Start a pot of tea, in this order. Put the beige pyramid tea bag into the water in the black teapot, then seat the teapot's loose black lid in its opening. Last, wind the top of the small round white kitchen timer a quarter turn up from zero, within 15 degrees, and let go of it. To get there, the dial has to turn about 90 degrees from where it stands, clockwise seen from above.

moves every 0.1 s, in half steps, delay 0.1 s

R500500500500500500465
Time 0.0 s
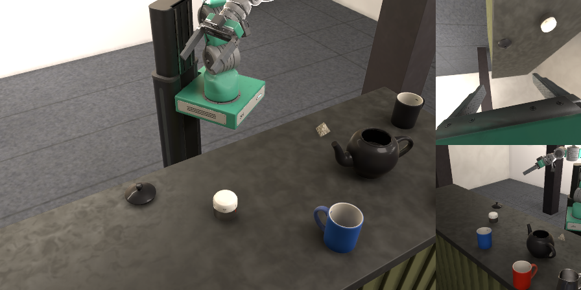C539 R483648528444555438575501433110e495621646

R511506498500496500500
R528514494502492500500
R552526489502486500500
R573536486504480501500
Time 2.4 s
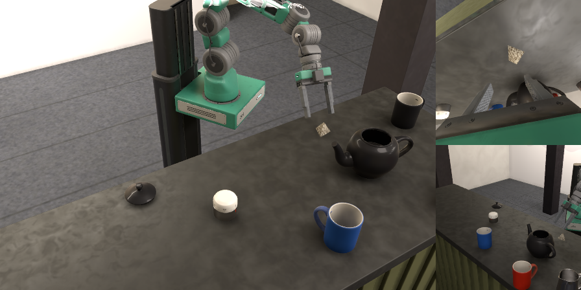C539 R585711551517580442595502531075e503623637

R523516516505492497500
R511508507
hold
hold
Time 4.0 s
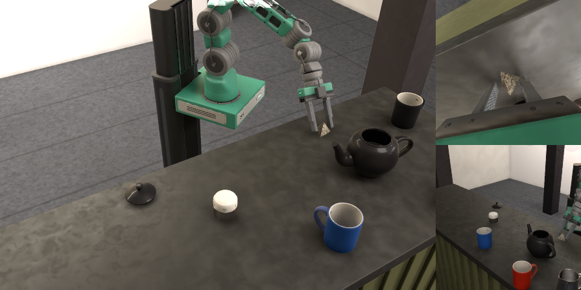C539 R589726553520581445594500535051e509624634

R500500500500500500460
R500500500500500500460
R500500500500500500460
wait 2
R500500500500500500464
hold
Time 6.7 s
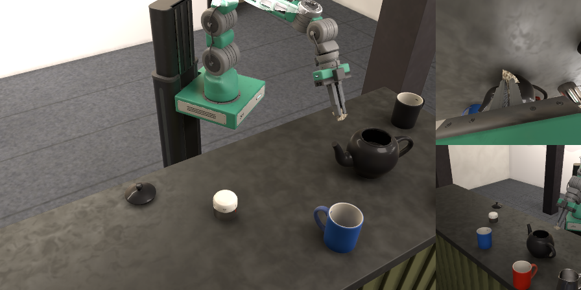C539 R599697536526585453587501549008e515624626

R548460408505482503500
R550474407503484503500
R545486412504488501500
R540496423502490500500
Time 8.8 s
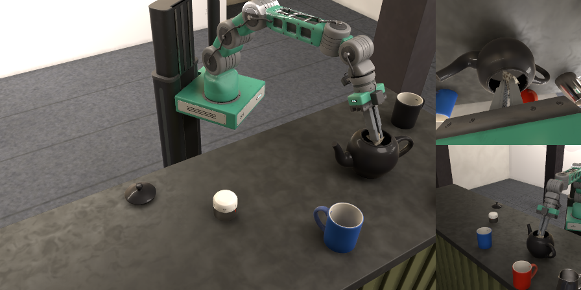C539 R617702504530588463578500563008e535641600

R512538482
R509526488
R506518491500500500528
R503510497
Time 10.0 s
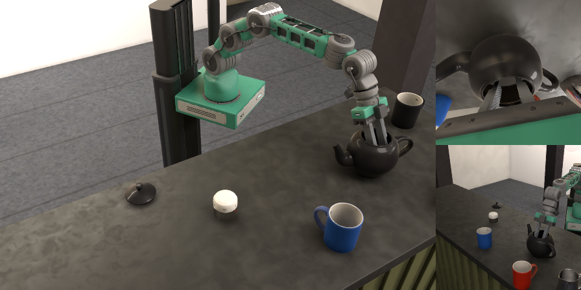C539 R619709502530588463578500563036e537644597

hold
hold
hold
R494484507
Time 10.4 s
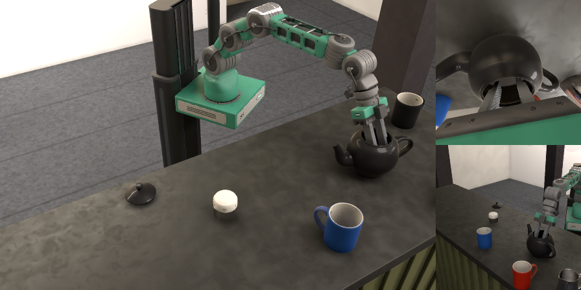C539 R619709502530588463578500563036e537644597

R489464514
R480440524
R470430530500500500534
R448426521498506500500
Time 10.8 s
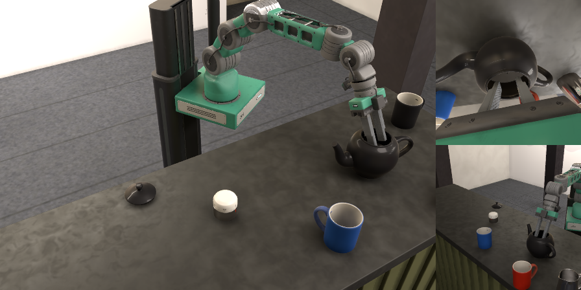C539 R616699506530588462578500563036e533639601

R422436507498510500500
R401458492500512500500
R391478485500510502500
R387494482498514501500
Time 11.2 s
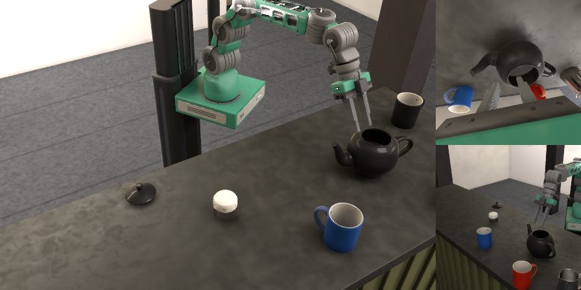C539 R597689505528587459582500557049e523631607

R391504483498518501500
R391510483496524499500
R391510483496526501500
R389512483496526501500
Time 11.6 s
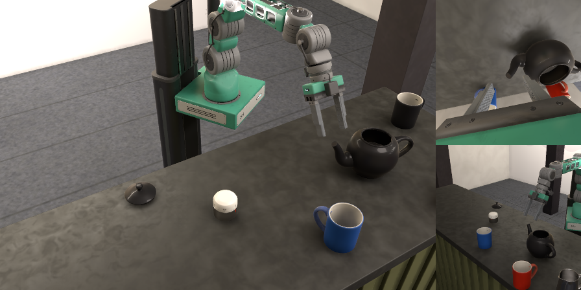C539 R575691501522586453590501544070e515627613

R387512482496524501500
R383516481496522501500
R385514482498520501500
R385514482498520500500
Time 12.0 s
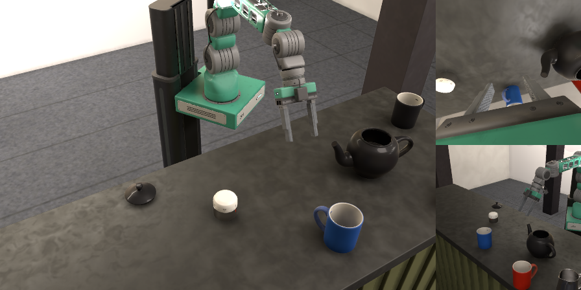C539 R553693497514584448595502530070e509625618

R385514482496520499500
R385512484496520501500
R387512484496520501500
R385512482496520501500
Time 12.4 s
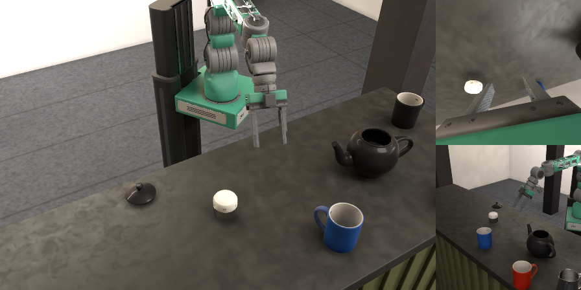C539 R530696493508583445599502517070e505624620

R385514482498520501500
R383514483498520501500
R387514484496520499500
R385514484496520499500
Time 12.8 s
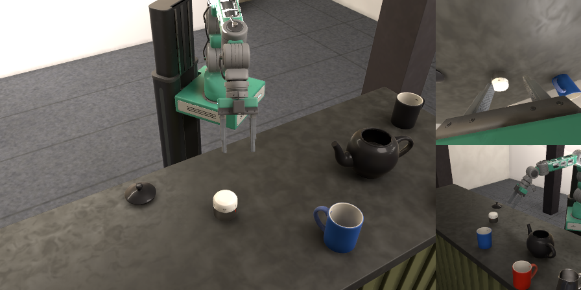C539 R506699489500582442600502503070e502625619

R385512482496520501500
R383514481496520501500
R387514484496520501500
R396510486496526501500
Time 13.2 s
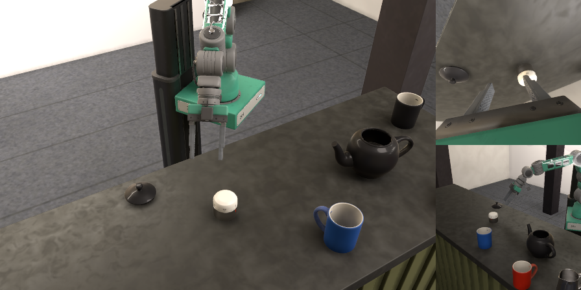C539 R483702485493580441599501490070e498626615

R409510487494530501500
R412512488494526501500
R405516486496520501500
R397522484498516500500
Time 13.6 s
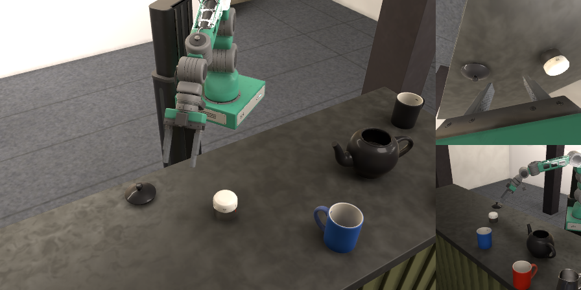C539 R464704481482578440596501473070e495628610

R394528486498512500500
R402530488498510501500
R418528489498508501500
R443526491498506501500
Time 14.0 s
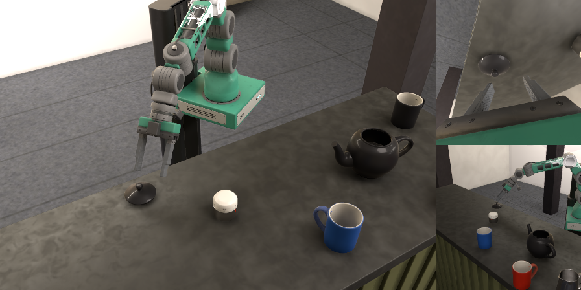C539 R445710478478578441594500465070e489632603

R460518495498504500500
R480508497
hold
hold
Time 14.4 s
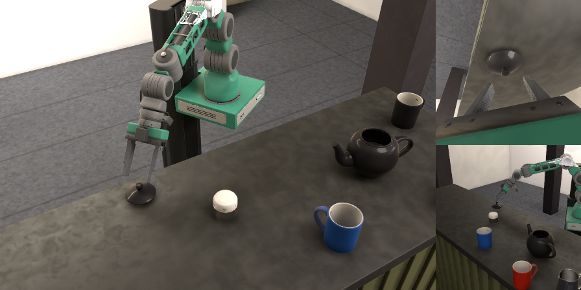C539 R439712477477577441593500464070e486634601

hold
hold
R500512500500502500465
R498522500
R497534497500500500500
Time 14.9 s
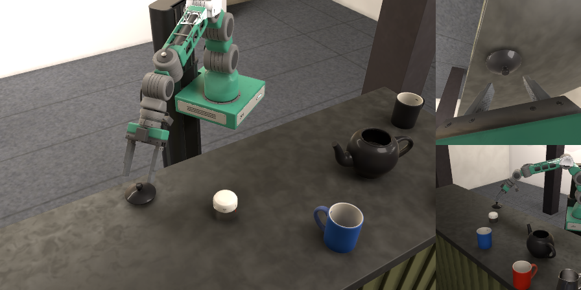C539 R439714477477577441593500463070e486634601

R495534497
R497530497
R498520500
hold
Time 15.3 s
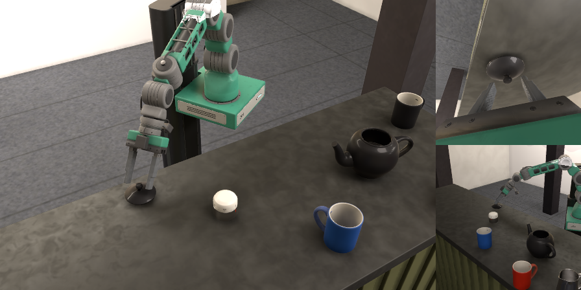C539 R439720477477577441593500463051e485636599

R500502500
R500500500
R500500500500500500465
hold
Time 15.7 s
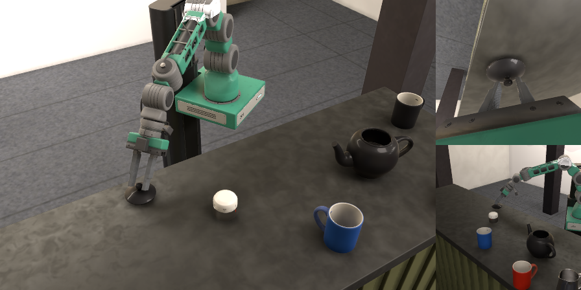C539 R439721477477577441593500463035e485636599

hold
hold
hold
hold
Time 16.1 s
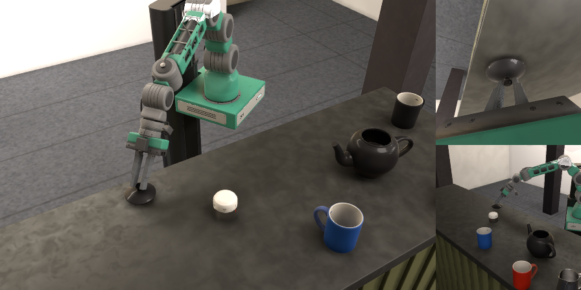C539 R439721477477577441593500463020e485636599

R508492502500498500500
R520480503500496500500
R540462505500492502500
R558446507500486500500
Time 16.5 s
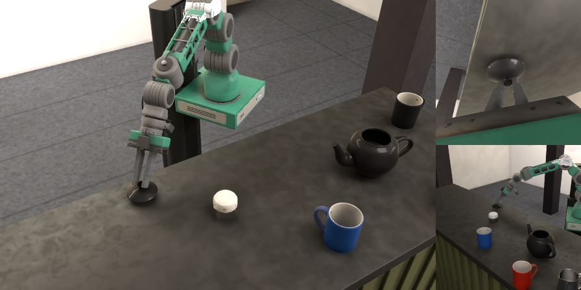C539 R442717477478577440594500466020e487634601

R570432508500482500500
R578424508500480500500
R586420510500480500500
R586418510500480498500
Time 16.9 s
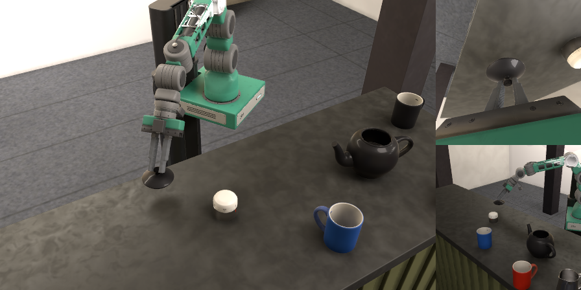C539 R458703479486577438598500478020e492629609

R588420510500480498500
R590422511502480500500
R598428512500480500500
R602438513500480500500
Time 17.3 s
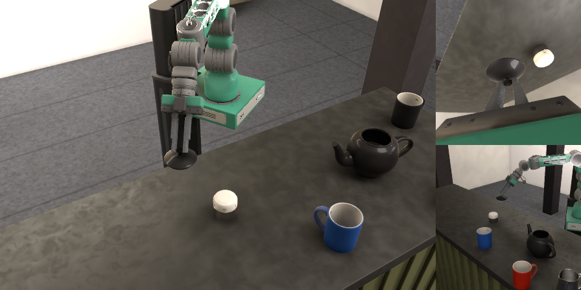C539 R476687482494577436600501492020e496625616

R606450512500480498500
R610460513500478498500
R616472514500476500500
R617486517500474500500
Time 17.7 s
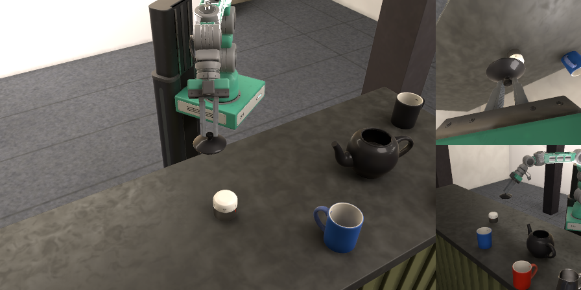C539 R498679485504577436600500506020e499624622

R620494515500476500500
R620500515500478498500
R620500515500478498500
R620498515500478498500
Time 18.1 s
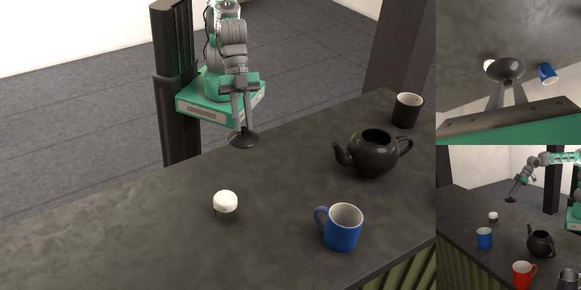C539 R522678489514577438598500522020e502623624

R620498515500478500500
R617500517500480500500
R619500517500478500500
R619500517500474498500
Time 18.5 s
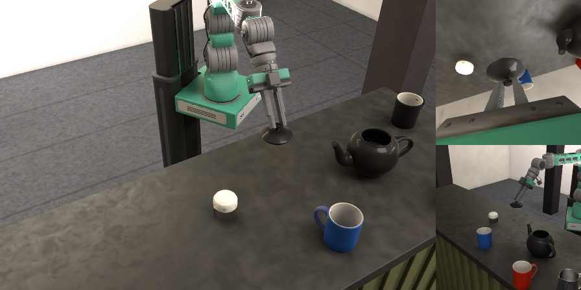C539 R546678493522577441593501536020e505624623

R620502515500474498500
R617504517500474498500
R617506517500476500500
R617508517498480500500
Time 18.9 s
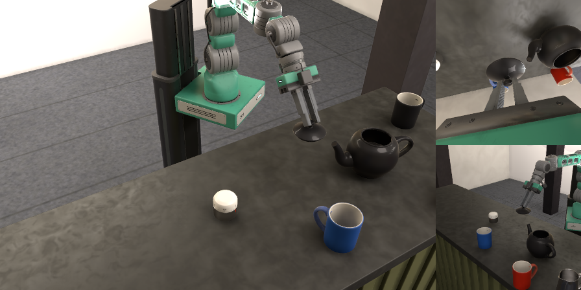C539 R569679497533578446586500552020e509625618

R617510517498484500500
R617514519500484498500
R613514516500484498500
R613518516500482498500
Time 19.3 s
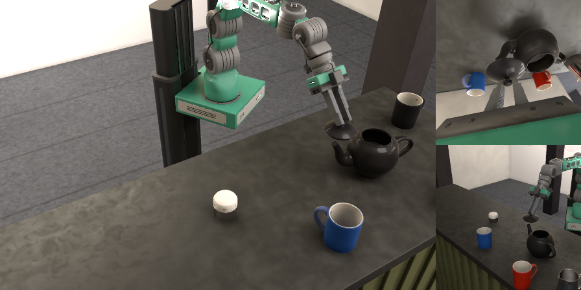C539 R593682501539578450579500561020e516628613

R609518515498482500500
R599516515498482500500
R575510511500486498500
R554508508500490498500
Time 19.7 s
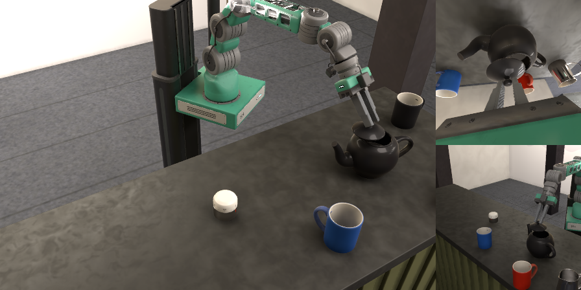C539 R613685504544578455572500570020e524632607

R532504505500494498500
R514502503
hold
hold
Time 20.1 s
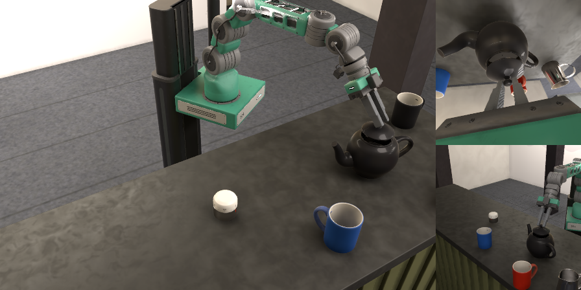C539 R617686505546577456570499572020e526633606

R500508500
R500514500
R498520500
R498518500
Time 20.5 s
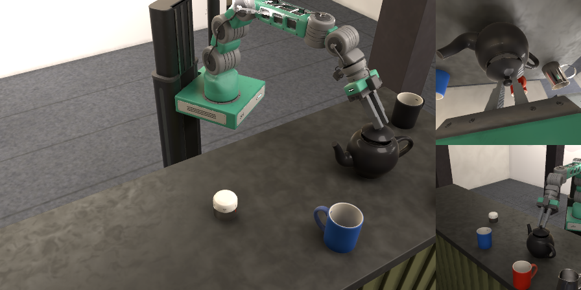C539 R617688505546577456570499572020e526633606

R500516500
R500512500
R500510500
R500506500
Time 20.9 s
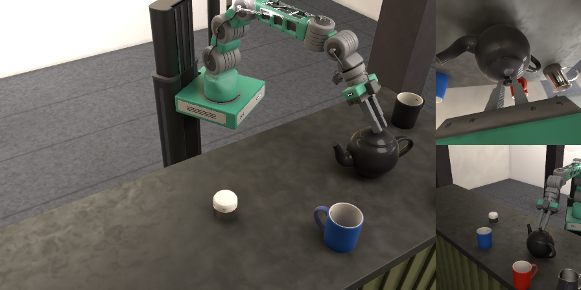C539 R617691505546577456570499572020e526634606

R500504500
hold
hold
R500504500500500500520
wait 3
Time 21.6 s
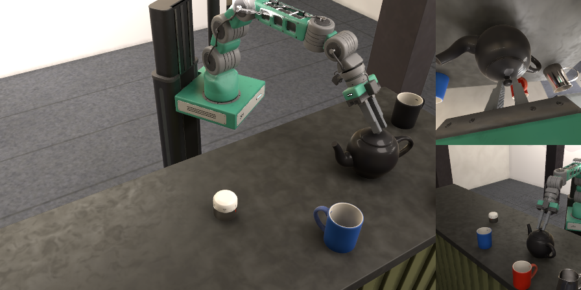C539 R617691505546577456570500572024e526634606

hold
hold
hold
hold
R498490500500500500540
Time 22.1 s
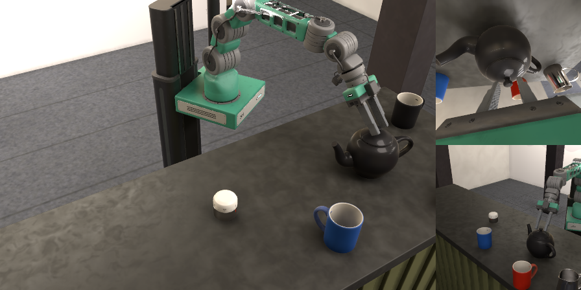C539 R617691505546577456570500572040e526634606

R496474499500500500540
R478464491498498500540
R447468480498498500540
R417478469500500500540
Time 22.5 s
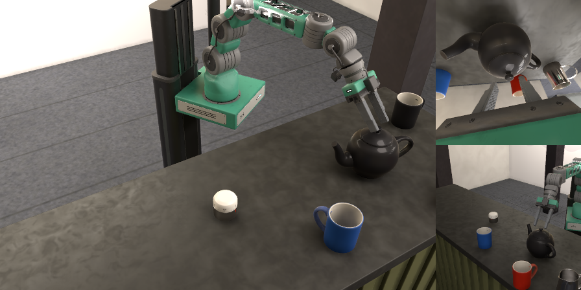C539 R612686503546577456569500572059e523632606

R402484463500500500536
R394490459
R394498461
R394506459
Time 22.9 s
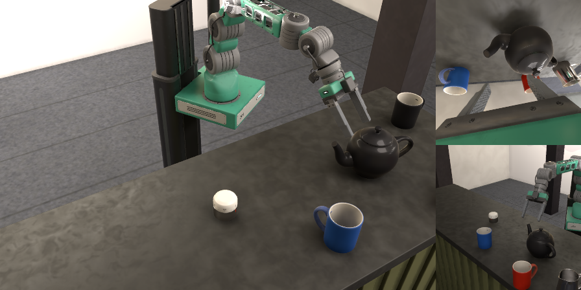C539 R592683495546577455569500572094e516631606

R394514459500500500500
R394522459
R396526460499498498500
R398532462
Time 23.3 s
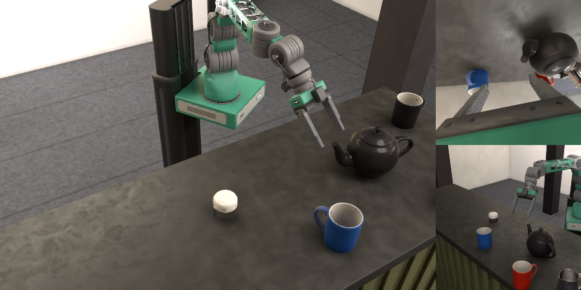C539 R571687486547576455569500573095e509631603

R396534462
R396534462
R396534460
R398534460498500500500
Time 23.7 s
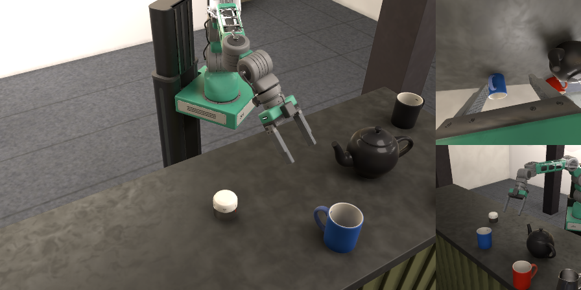C539 R550694478548576455568500573095e502634597

R398534460
R398532462
R396530460
R398530460500498498500
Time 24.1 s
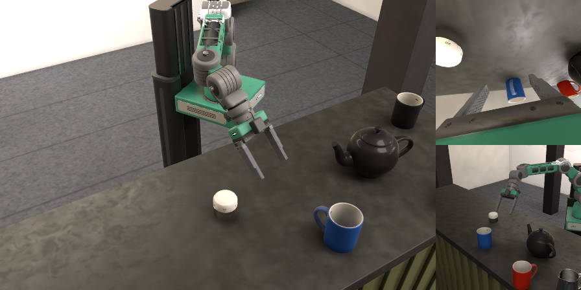C539 R530700470548575455568500573095e494640588

R396528460
R402526463498500500500
R413522468
R434518475498500500500
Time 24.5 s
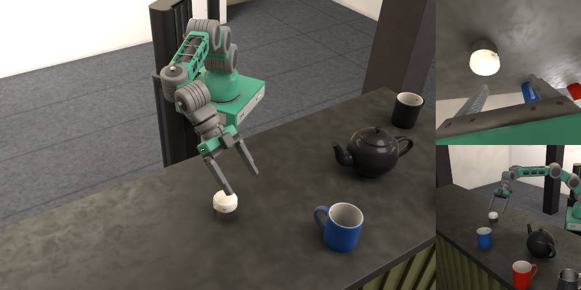C539 R510706462549575455568500574095e484651579

R451514481
R470508489
R487502495
hold
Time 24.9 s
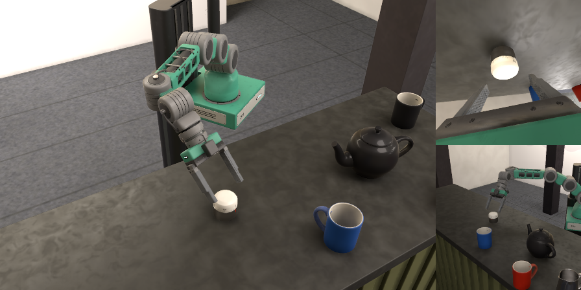C539 R503708459549574455567500574095e480659574

hold
hold
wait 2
R502512500500500500485
R502524500
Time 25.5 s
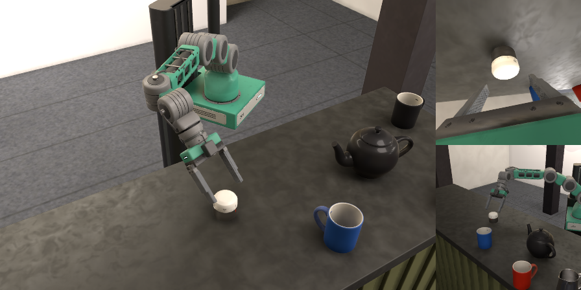C539 R503708459549574455568500574095e480658574

R500538500
R499542498
R500536498
R502524500
